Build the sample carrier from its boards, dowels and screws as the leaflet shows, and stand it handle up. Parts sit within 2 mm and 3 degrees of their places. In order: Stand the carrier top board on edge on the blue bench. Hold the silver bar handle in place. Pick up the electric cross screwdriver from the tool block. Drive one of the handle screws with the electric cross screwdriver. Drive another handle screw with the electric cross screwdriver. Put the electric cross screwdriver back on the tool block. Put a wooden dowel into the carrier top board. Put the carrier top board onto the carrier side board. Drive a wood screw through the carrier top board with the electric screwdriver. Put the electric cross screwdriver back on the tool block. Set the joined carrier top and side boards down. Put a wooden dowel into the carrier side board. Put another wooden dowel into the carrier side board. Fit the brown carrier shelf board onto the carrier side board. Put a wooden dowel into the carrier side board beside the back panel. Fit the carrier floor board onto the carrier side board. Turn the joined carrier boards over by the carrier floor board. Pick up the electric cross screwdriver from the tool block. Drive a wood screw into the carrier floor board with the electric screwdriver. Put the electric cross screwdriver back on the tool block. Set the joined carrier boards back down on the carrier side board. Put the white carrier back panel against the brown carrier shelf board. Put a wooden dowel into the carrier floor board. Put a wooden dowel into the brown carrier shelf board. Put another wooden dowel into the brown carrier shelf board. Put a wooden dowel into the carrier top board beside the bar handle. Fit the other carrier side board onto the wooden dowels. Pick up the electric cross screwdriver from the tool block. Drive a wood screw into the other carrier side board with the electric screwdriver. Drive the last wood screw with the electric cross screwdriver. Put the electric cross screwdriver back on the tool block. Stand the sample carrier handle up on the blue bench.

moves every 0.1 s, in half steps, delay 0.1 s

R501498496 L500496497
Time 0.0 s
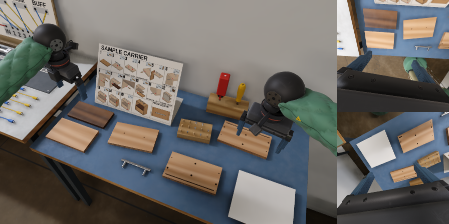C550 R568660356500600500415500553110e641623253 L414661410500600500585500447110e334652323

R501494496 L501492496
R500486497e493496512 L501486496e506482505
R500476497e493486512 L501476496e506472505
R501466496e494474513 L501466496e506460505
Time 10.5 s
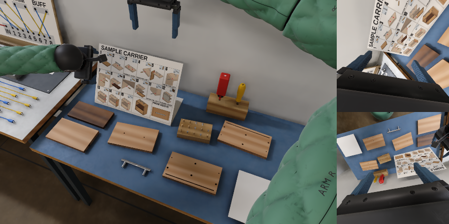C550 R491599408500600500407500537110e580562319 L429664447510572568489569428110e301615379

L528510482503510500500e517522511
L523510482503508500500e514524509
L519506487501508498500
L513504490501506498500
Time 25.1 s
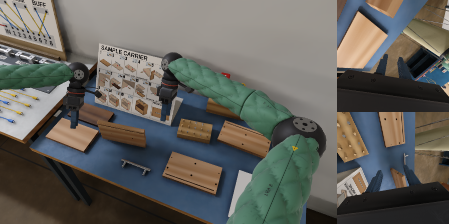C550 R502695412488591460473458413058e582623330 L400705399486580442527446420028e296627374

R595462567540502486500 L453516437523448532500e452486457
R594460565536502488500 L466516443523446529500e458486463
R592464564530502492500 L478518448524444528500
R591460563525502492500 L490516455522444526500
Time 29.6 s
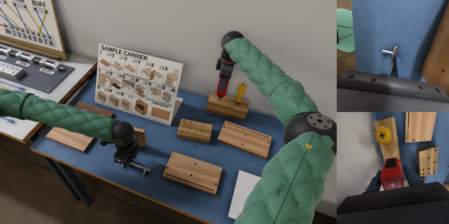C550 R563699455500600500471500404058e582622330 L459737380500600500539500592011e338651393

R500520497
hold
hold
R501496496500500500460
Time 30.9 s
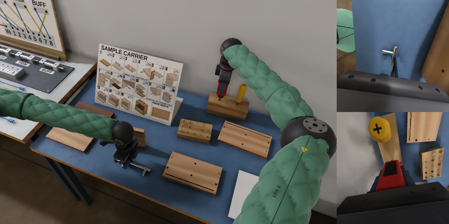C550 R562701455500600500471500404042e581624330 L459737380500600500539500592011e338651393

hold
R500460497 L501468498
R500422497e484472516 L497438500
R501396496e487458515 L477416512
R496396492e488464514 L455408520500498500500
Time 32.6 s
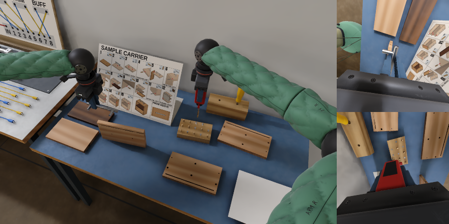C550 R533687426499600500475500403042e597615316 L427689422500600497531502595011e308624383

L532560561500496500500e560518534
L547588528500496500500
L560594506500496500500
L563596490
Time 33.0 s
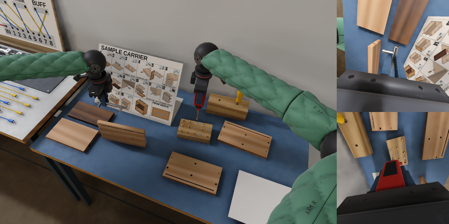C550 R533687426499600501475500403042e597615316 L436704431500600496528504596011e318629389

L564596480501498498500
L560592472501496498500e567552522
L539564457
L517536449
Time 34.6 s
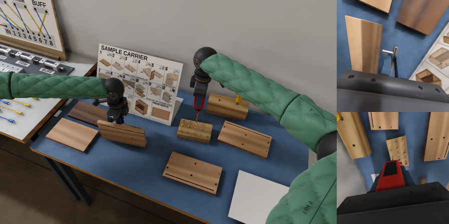C550 R533692427499600500476500403042e596618317 L447725422500600496526503596011e328639392

R501502496
R500500497
hold
hold
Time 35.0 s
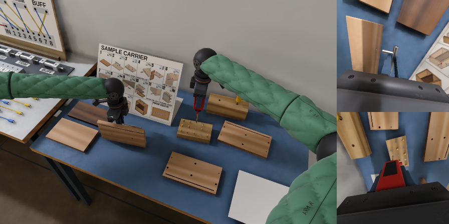C550 R533693426499600500476500403042e596618317 L447725422500600497526503596011e328639392

hold
R503496497
R503492497
R501484498
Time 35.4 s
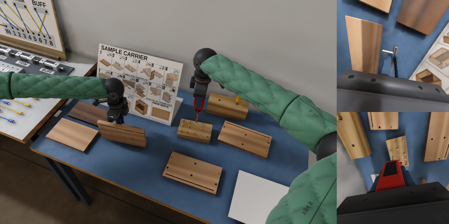C550 R533693426499600500476500403042e596618317 L447725422500600496526503596011e328639392

R500476497
R500466497e488488514
R501462496
R501452496
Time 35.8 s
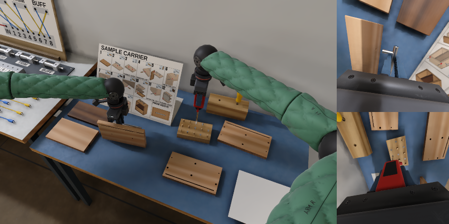C550 R533687427499600500476500403042e596615317 L447725422500600496526503596011e328639392

R501452496
R501464498
hold
hold
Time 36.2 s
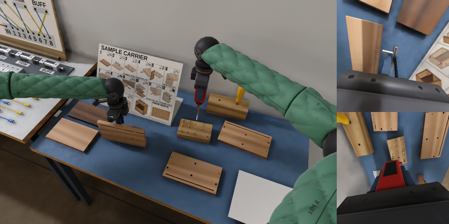C550 R533681426499600500476500403042e597612316 L447725422500600496526503596011e328639392

hold
R524506465511486481500
R545516433522470461500e536482460
R555518416528462453500e545476443
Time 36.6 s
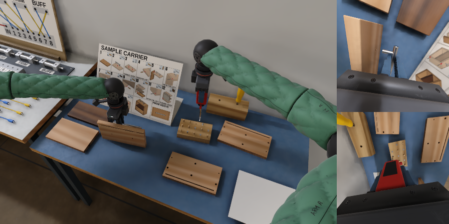C550 R537684421512599509486510401042e601610311 L447725422500600496526504596011e328639392

R551516417526462454500e539480447 Le512506505
R548520420526462454500e535488449
R545516428526462454500
R536524426526462454500
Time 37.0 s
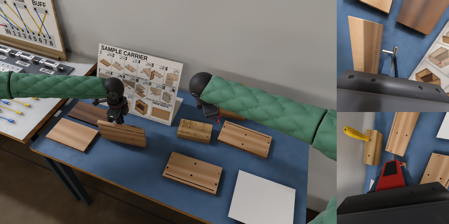C550 R547689404538586534520529406042e611605297 L447725421500600496526504596011e328640392

R526516428527464452500
R515518426527464452500
R502518432526464454500
R487520432527462452500
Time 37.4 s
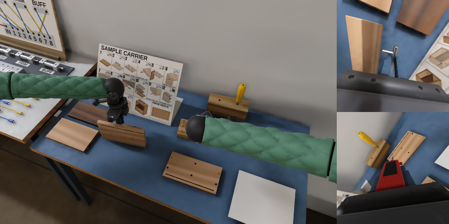C550 R551692392549565558550533420042e615606290 L447725422500600496526503596011e328640392

R474518437528462453500
R457522436528462453500e504568493 Le513506503
R442522436527462455500e505604478
R427528434526466456500e501630474
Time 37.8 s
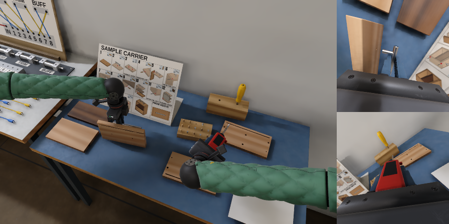C550 R543697377546531583582523447042e618620284 L447724422500600496526503596011e328640392

R415530437523468460500e488634480
R406528445518476469500e480622493
R399528450515480476500e471624494
R395530457511486483500e460618508
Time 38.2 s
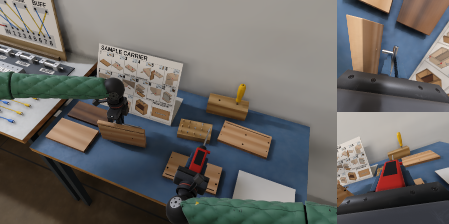C550 R524704365534510594593508465042e614646281 L447724422500600497526503596011e328639392

R394530461509488486500e452612514
R392524467508492491500e445608519
R391526472506494492500e440616510
R390522476505494494500e432606516
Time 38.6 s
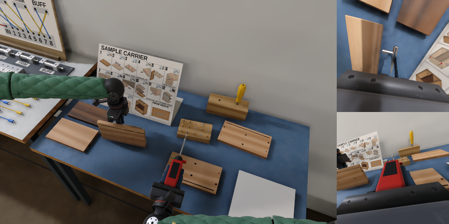C550 R502710358529502596596502471042e603670284 L447725422500600496526503596011e328640392

R387522479504494495500e423608511
R387520486503496497500e417610503
R387520492e410612495
R389516496e404610487
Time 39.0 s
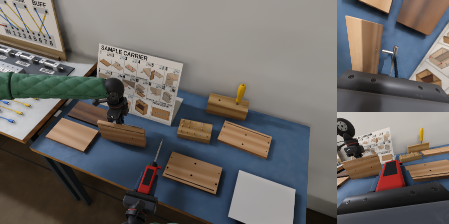C550 R478715356527500596596500473042e585694285 L447725422500600496526503596011e328640392

R386516496e400598495
R389516496e395592488
R389516496e396576499
R387518495e391574493
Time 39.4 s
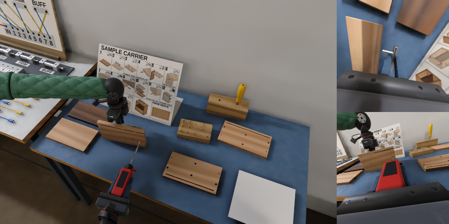C550 R457718355527500596596500473042e569710283 L447725422500600496526503596011e328640392

R386516499e388568490
R386518499
R396514507
R432510532
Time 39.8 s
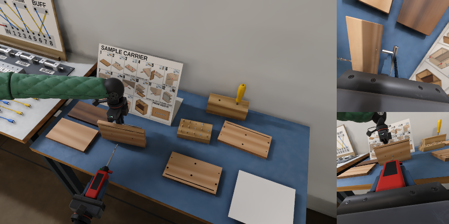C550 R431723356527500596596500473042e540726283 L447725422500600497526503596011e328640392

R469504552 L503496497
R494500542
hold
hold
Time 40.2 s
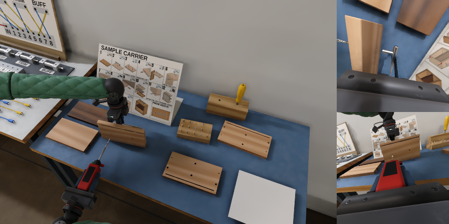C550 R426724364526500596596500474042e535726286 L447725422500600496526504596011e329640392

hold
hold
hold
hold
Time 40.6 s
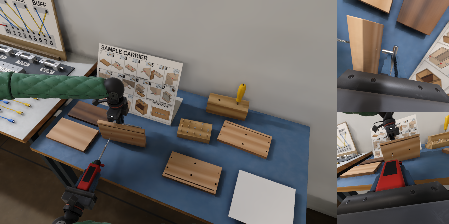C550 R426724363526500597597500474042e535726286 L447725422500600496526503596011e329640392

R501498498
R503498497
hold
hold
hold
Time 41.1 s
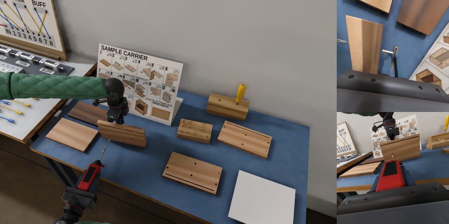C550 R427725363526500597597500474042e535726286 L447725422500600496526503596011e329640392

L497496487
L494496479
L494496479
L497496485
hold
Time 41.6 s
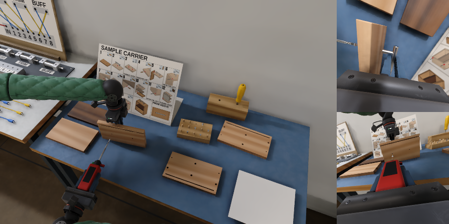C550 R427725363526500597597500474042e535726286 L446725419500600497526503596011e327640391

R501496498
hold
hold
R502494510e501492514
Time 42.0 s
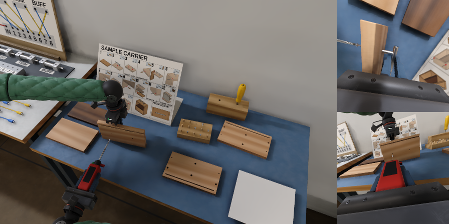C550 R427725364526500597597500474042e535726286 L446725418500600496526503596011e327640391

R505492519e502488520
R506490521
R506494515
R504494508501500498500
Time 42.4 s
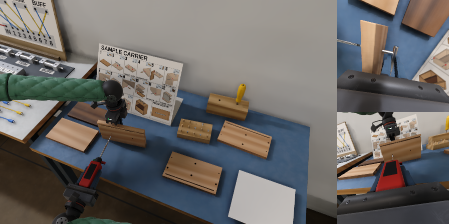C550 R427724367526500596596500474042e536724289 L446725418500600496526503596011e327640391

hold
hold
hold
hold
